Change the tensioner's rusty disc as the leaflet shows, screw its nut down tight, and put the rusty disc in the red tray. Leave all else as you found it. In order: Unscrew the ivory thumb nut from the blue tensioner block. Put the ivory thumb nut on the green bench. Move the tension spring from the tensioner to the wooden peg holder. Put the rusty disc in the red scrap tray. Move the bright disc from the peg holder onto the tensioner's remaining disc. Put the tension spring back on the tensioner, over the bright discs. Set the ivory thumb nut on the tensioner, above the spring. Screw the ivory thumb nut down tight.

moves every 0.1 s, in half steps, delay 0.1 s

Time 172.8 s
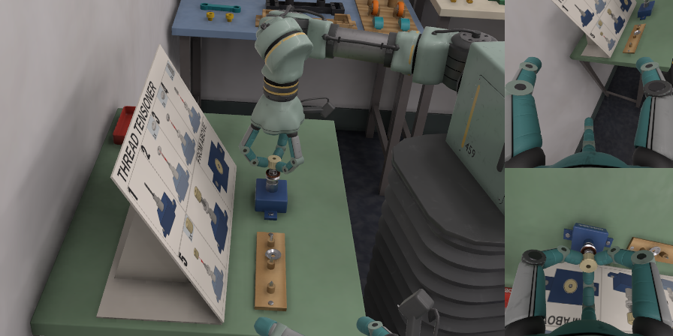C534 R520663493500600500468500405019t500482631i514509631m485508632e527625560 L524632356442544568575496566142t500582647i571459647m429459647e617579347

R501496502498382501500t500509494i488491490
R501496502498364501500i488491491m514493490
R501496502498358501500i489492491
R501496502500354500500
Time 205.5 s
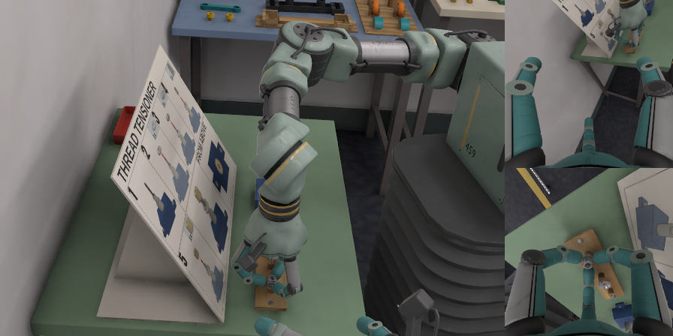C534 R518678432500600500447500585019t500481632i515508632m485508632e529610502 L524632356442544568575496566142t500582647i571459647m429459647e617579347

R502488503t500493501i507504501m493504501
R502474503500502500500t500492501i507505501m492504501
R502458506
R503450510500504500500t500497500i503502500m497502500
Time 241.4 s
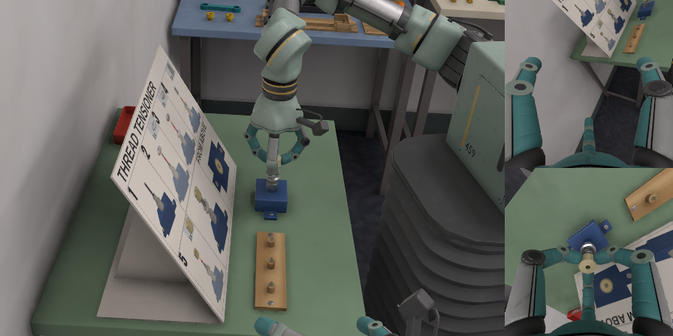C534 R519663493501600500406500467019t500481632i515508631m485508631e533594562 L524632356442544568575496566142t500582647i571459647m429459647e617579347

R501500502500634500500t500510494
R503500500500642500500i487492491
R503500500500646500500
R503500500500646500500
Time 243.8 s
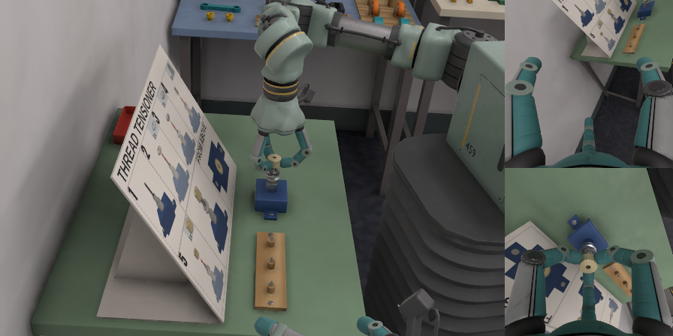C534 R520663493501600500525500403019t500482632i515508631m485508631e528618562 L524632356442544568575496566142t500582647i571459647m429459647e617579347

R500500503500632500500t500504498i494496496m507496496
R500500503500606500500t500501500i499500500m501500500
R500500503500554500500t500499500i501501500m499501500
R501500502500488500500t500497500i502502500m497501500
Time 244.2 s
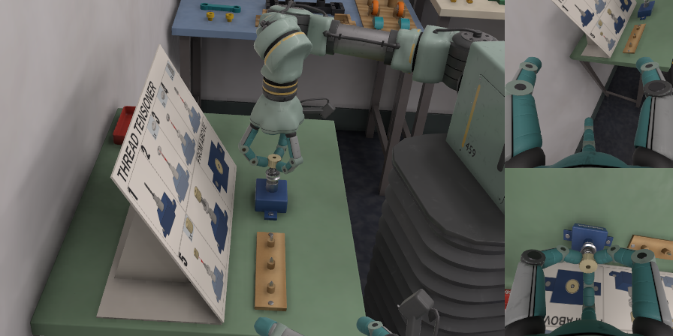C534 R520663493501600500457500410020t500481632i516508632m485509632e527623561 L524632356442544568575496566142t500582647i571459647m429459647e617579347

R501500502500430500500t500496500i503502500m496502500
R501500502500388500500
R502496503498370501500i503501500
R502496503498360501500i502501500m498501500e504470505
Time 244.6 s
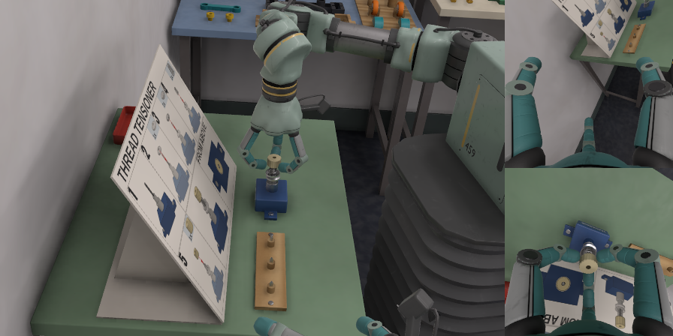C534 R519663493501600500492500400028t500477632i519510632m481510632e527621561 L524632356442544568575496566142t500582647i571459647m429459647e617579347

R502496503498358501500i501502501m499501501
R502498503500358500500m499501501
R502496503500358500500
R502496503500358500500
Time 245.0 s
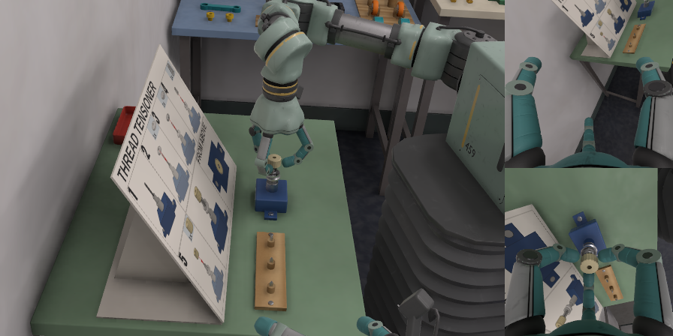C534 R520663493500600500565500424031t500476632i520512633m480511632e528616562 L524632356442544568575496566142t500582647i571459647m429459647e617579347

R502496503498358501500
R502496503498358501500
R502496503498358501500
R504496502500358500500
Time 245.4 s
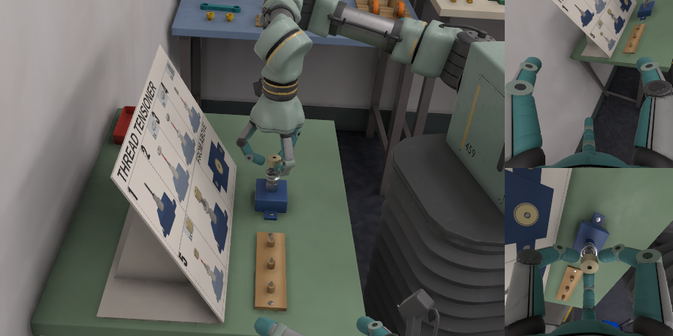C534 R520663493500600500600500494031t500476632i520512633m480512632e529610563 L524632356442544568575496566142t500582647i571459647m429459647e617579347

R503496500500358500500
R503496500500358500500
R501496502498356501500
R502498503498356501500
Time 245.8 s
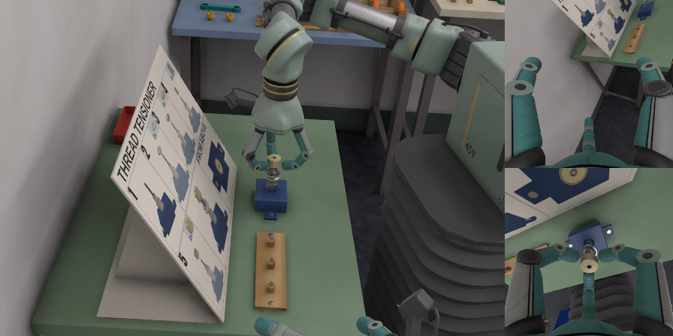C534 R520662493500600500574500568031t500476632i520512633m480512632e530605563 L524632356442544568575496566142t500582647i571459647m429459647e617579347

R502498503498356501500
R502498503500358500500
R501498502500358500500
R501498502500358500500
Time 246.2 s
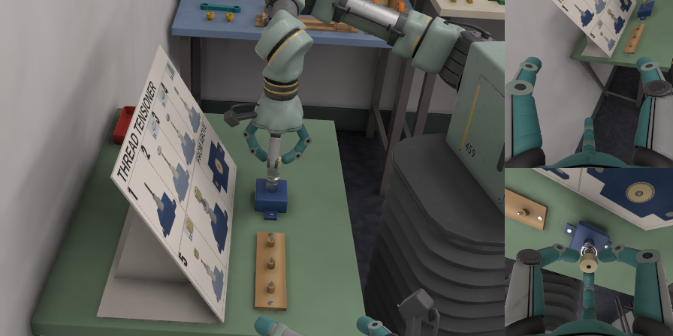C534 R520662493500600500502500600031t500476632i520512633m480512632e531601563 L524632357442544568575496566142t500582647i571459647m429459647e617579347

R501498502500358500500
R502498503498358501500
R502498503498358501500
R502498503499358498500
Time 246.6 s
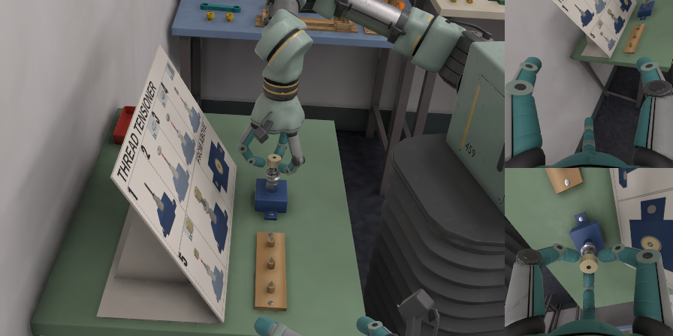C534 R520662493500600500430500571031t500476632i520512633m480512632e532598562 L524632356442544568575496566142t500582647i571459647m429459647e617579347

R501498502500358500500
R501496502500356500500
R501496502498372501500t500505501i496497500m504498500
R501498502500396500500
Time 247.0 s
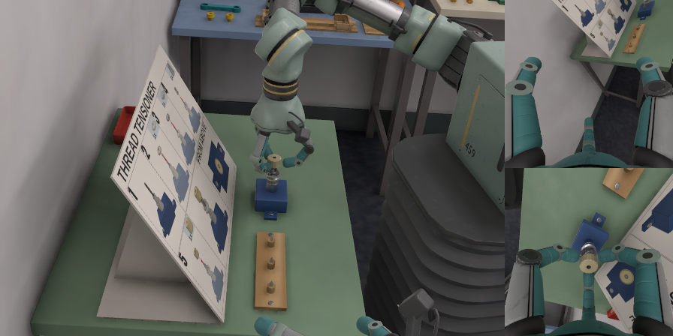C534 R520662493500600500400500499030t500477632i520512633m480512632e532595562 L524632356442544568575496566142t500582647i571459647m429459647e617579347

R502498503500432500500t500505500i496497500m504498500
R502498503500464500500t500504500i496498500m504498500
Rt500504497i492496495m508496495
Rt500510492i485491488m515491488
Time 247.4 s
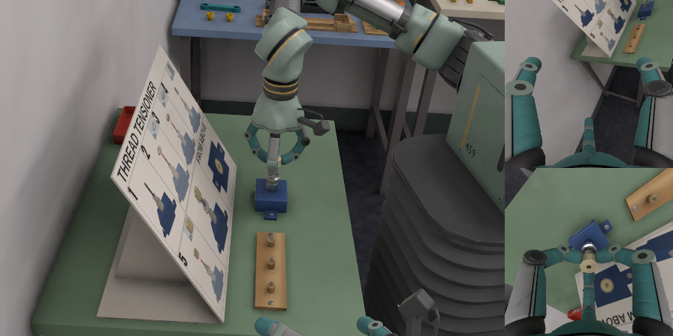C534 R520662493500600500408500461021t500482633i516509633m484510633e533593562 L524632356442544568575496566142t500582647i571459647m429459647e617579347

Rt500513490i482489484m518489485
Rt500511492i484491487m515491488
R501496502500506500500t500510494i485492489m514491490
R501496502500532500500t500509494m513491490
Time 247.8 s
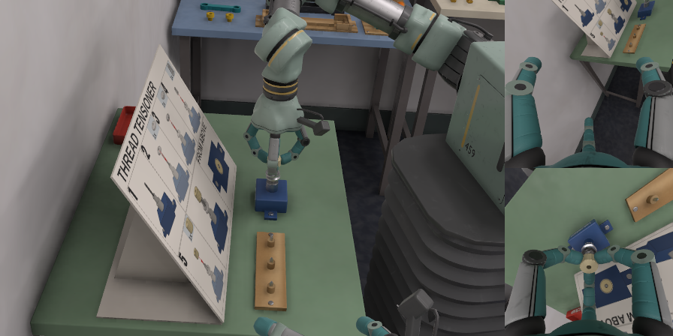C534 R520663493501600500408500460019t500482632i516508632m485509631e533593562 L524632356442544568575496566142t500582647i571459647m429459647e617579347

R501496502500568500500i486493490m512492491
R501496502500602500500t500508494
R501496502500626500500t500508495i487494491m511492492
R501496502500636500500
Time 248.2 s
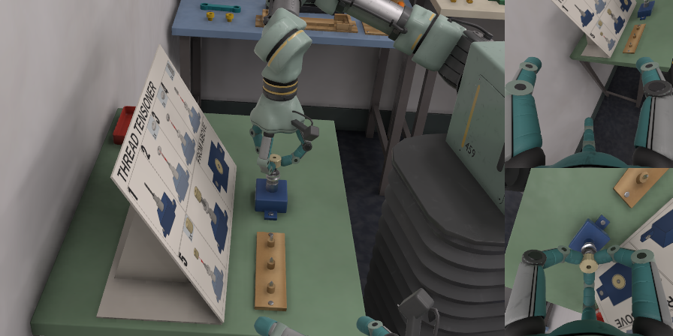C534 R520663493501600500400501497019t500482632i516508632m485509631e533594562 L524632357442544568575496566142t500582647i571459647m429459647e617579347

R501496502500642500500
R501496502500642500500
R501496502500642500500
R501496502500642500500
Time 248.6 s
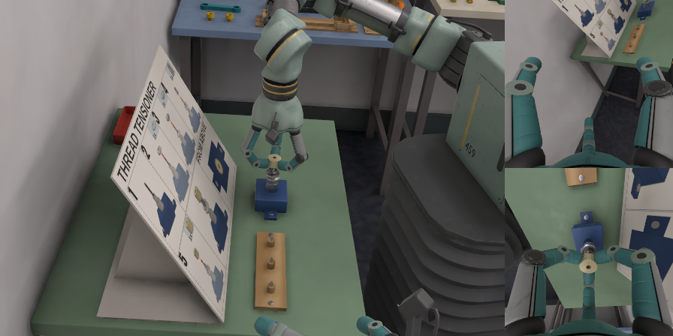C534 R520663493501600500428501569019t500482632i515508632m485509632e532597563 L524632356442544568575496566142t500582647i571459647m429459647e617579347

R501496502500644500500e493526500
R501496502500644500500t500507495i488495492m510493492
R501496502500644500500
R501496502502642499500
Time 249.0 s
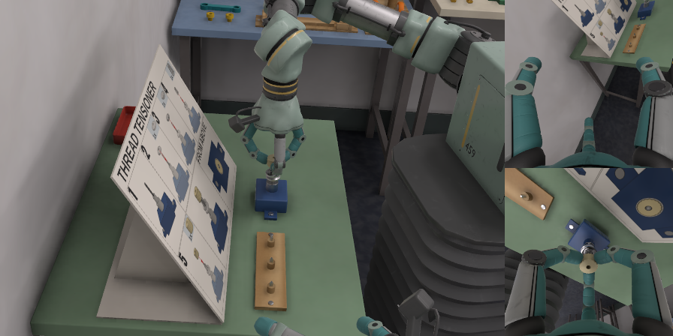C534 R520663493501600499500501600019t500482632i515508632m485509632e531601563 L524632356442544568575496566142t500582647i571459647m429459647e617579347

R503496500502642499500
R503496500502642499500
R503496500500642500500
R501496502500642500500
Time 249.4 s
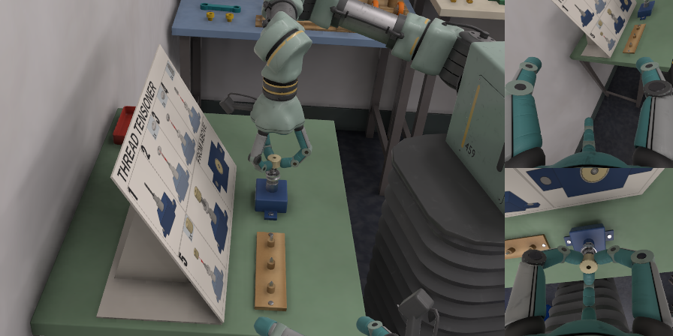C534 R520663493501600500572500570019t500482631i515508632m485509632e530604563 L524632356442544568575496566142t500582647i571459647m429459647e617579347

R501496502500642500500i488494491m511492491
R501496502502642499500
R501496502502644499500
R501496502502644499500
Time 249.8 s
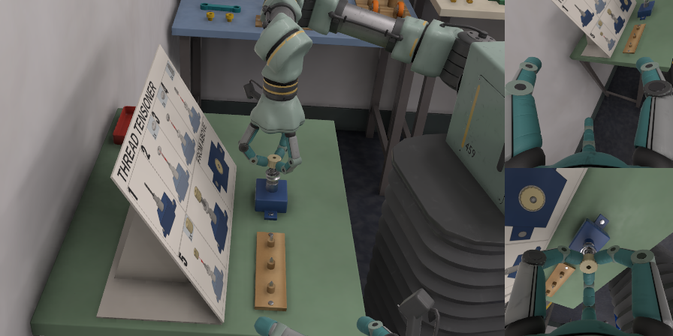C534 R520663493501600500600499497019t500482631i515508632m485509632e529609563 L524632356442544568575496566142t500582647i571459647m429459647e617579347

R501496502500644500500e493538493
R501496502500642500500
R501496502500642500500
R501496502500642500500
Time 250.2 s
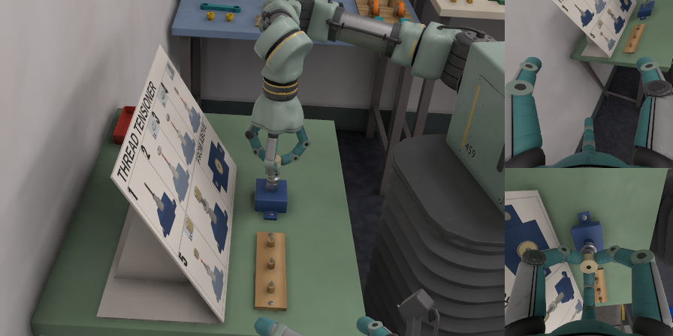C534 R520663493501600500567499426019t500482631i515508632m485509631e528614563 L524632356442544568575496566142t500582647i571459647m429459647e617579347

R501496502502642499500
R501496502502642499500
R501496502502638499500t500506497i490495494m509493494
R501496502500616500500t500502499i496498498m503498498
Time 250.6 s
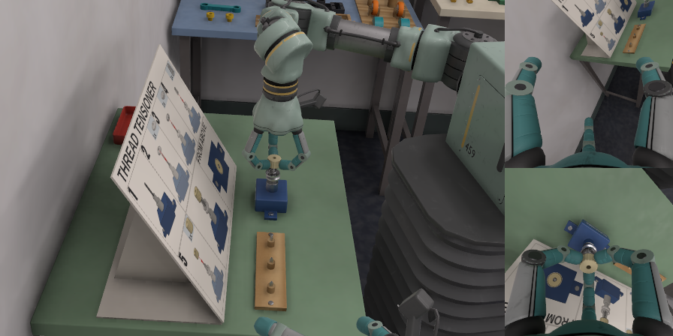C534 R520663493501600500494500400019t500482631i515508632m485509631e527620561 L524632356442544568575496566142t500582647i571459647m429459647e617579347

R502496503500582500500t500499500i501500500m499500500
R502496503500518500500t500498500i502501500m498501500
R502498503500456500500t500497500i502502500m497502500
R502498503500404500500t500497499i502502499
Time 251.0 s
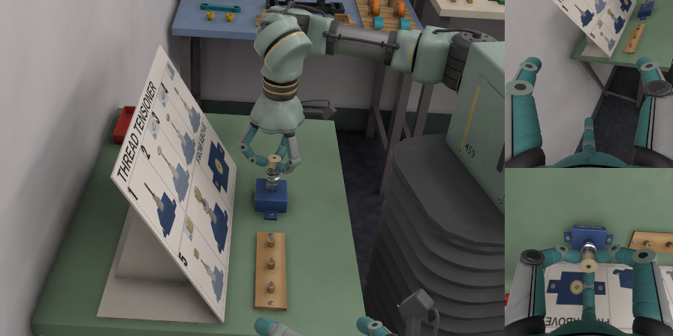C534 R520663493501600500456500410023t500480632i518509633m483510632e527623561 L524632356442544568575496566142t500582647i571459647m429459647e617579347

R502498503498376501500m498501500
R502498503498364501500t500499500i502501500m498501500
R501498502498360501500t500499501i502502501
R501498502500358500500
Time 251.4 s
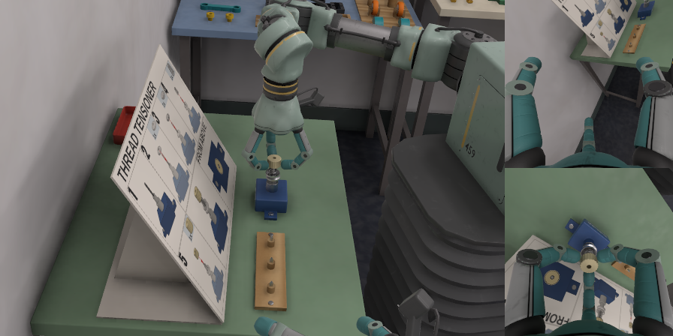C534 R520663493500600500521500402029t500477632i519510632m481511632e528618562 L524632356442544568575496566142t500582647i571459647m429459647e617579347

R501498502500358500500m499501501
R501496502500358500500
R502498503498358501500
R504498502498358501500
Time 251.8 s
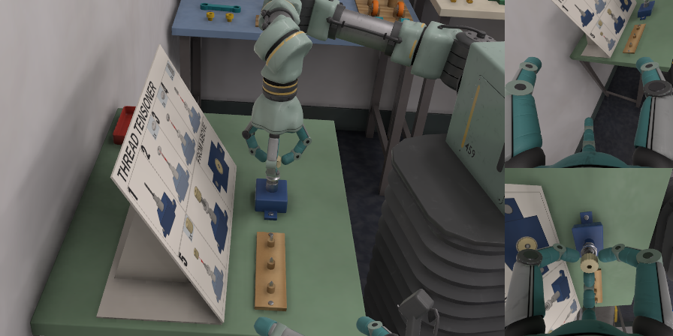C534 R520663493500600500585500447031t500476632i521512633m480512633e528612563 L524632356442544568575496566142t500582647i571459647m429459647e617579347

R502498503498356501500
R501498502500356500500
R501496502500356500500
R503498500500358500500
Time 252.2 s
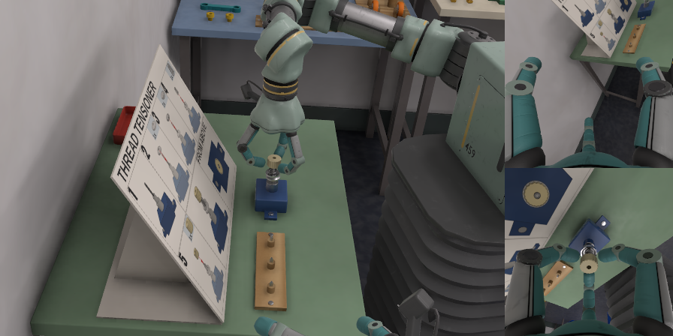C534 R520663493500600500597500525031t500476632i521512633m480512633e529607563 L524632356442544568575496566142t500582647i571459647m429459647e617579347

R504498502498358501500
R502498503498358501500
R502498503498358501500
R501496502500358500500
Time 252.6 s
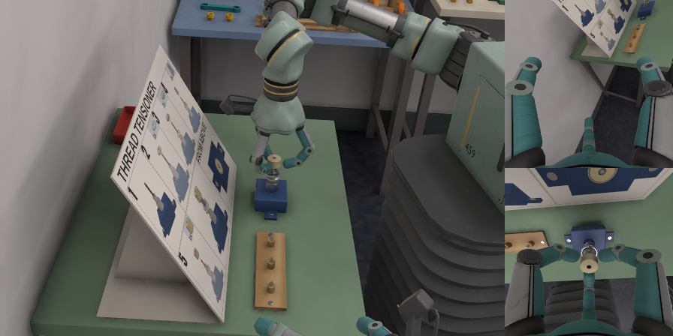C534 R520663493500600500550500587031t500476632i521512633m480512633e530603563 L524632356442544568575496566142t500582647i571459647m429459647e617579347

R501498502500358500500
R501498502500358500500
R502498503500358500500
R502498503498356501500
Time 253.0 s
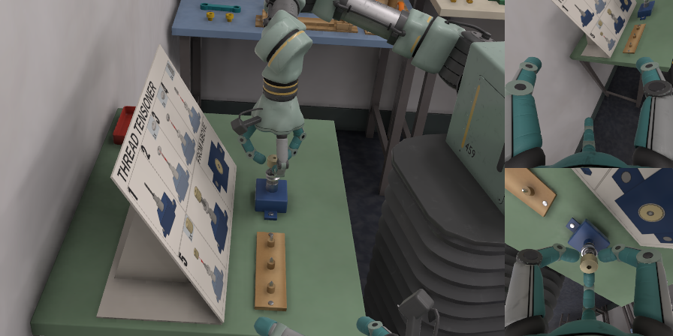C534 R520663493500600500473500596031t500476632i521512633m480512633e531599563 L524632356442544568575496566142t500582647i571459647m429459647e617579347

R502496503498356501500
R501498502499358498500
R501498502500358500500
R501498502500358500500
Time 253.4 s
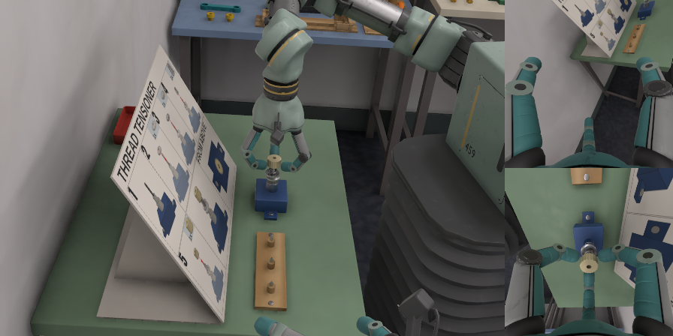C534 R520663493500600500412500547031t500476632i521512633m480512633e532596563 L524632356442544568575496566142t500582647i571459647m429459647e617579347

R501498502498362501500t500504500i496498500m504498500
R502498503498384501500t500505500m504497500
R502498503500412500500t500505500i496497500m504497500
R502496503500448500500t500504500i496497500m504497500
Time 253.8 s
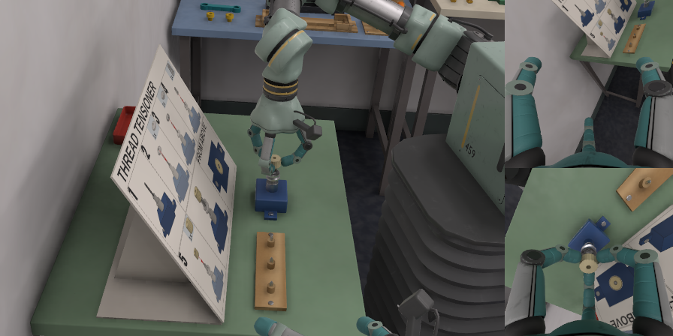C534 R520663493500600500403500476024t500480632i518510633m483510633e533594562 L524632356442544568575496566142t500582647i571459647m429459647e617579347

Rt500501498i496498497m504498497
R501498502t500507495i488493491m513493491
Rt500513490i482489484m519490484
Rt500512492i483490486m517491486
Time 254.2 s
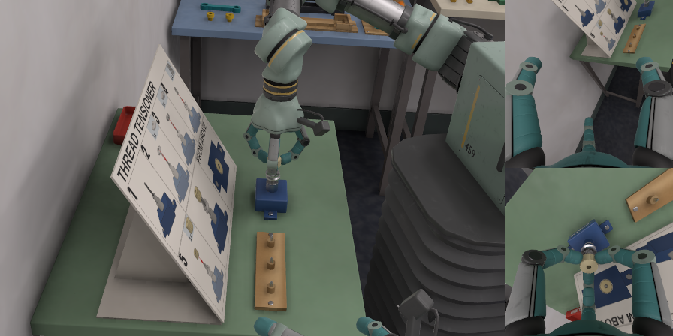C534 R520663493500600500408500460019t500482631i515509632m485508632e533593562 L524632356442544568575496566142t500582647i571459647m429459647e617579347

Rt500511493i484491488m516492488
R501496502500518500500t500510494i485491489m515492489
R501496502500550500500i486492490
R501496502500588500500t500509494m514493490
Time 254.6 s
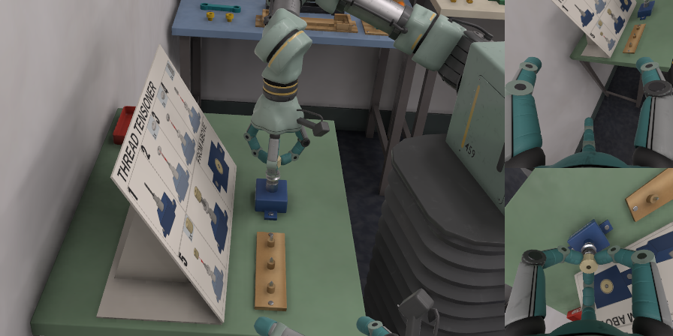C534 R520663493501600500407500464019t500482631i515509632m485508632e533593562 L524632356442544568575496566142t500582647i571459647m429459647e617579347

R502496503500616500500i487492490
R502496503500632500500i488492491
R502496503500640500500m513494490
R501496502500642500500
